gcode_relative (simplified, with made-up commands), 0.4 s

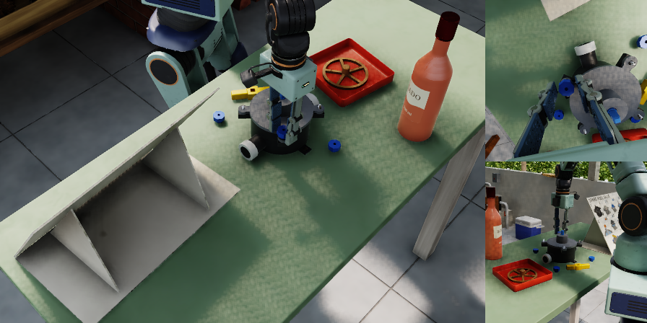R 367 -411 104, 0 -1 -100, -88 48 0, 36. Camera 590 -1219 992, -23 60 -77, 93 36 0

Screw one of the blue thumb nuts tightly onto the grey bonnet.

G91 G1 X-0.3 Y0.0 Z0.0 A0.1 B0.3 C47.6 S36.5
